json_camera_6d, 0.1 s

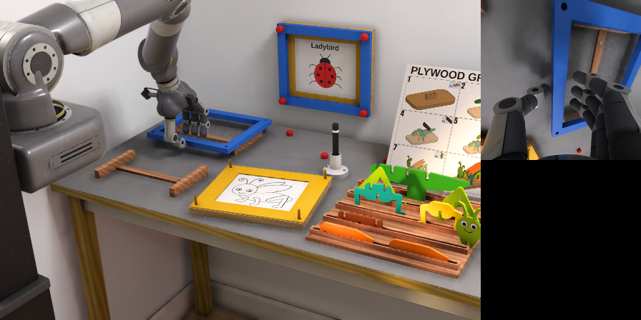R -147 -68 2050, 23 73 65, 48 -66 58, 39, tips 0 -32 176, 30 30 178, 0 30 178, -30 30 178. Base. Camera 826, -6 -91 -41
{"arm": {"position": [-0.147, -0.068, 2.050], "rotation": [-0.848, -0.176, 0.500, 0.478, -0.663, 0.576], "gripper": 0.039, "thumb": [0.000, -0.032, 0.176], "index": [0.030, 0.030, 0.178], "middle": [0.000, 0.030, 0.178], "ring": [-0.030, 0.030, 0.178]}, "base": [0.000, 0.000, 0.000]}

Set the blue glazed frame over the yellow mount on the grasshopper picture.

{"arm": {"position": [-0.146, -0.062, 2.053], "rotation": [-0.848, -0.177, 0.500, 0.478, -0.665, 0.574], "gripper": 0.029, "thumb": [0.000, -0.028, 0.176], "index": [0.030, 0.026, 0.178], "middle": [0.000, 0.025, 0.178], "ring": [-0.030, 0.026, 0.178]}, "base": [0.000, 0.000, 0.000]}
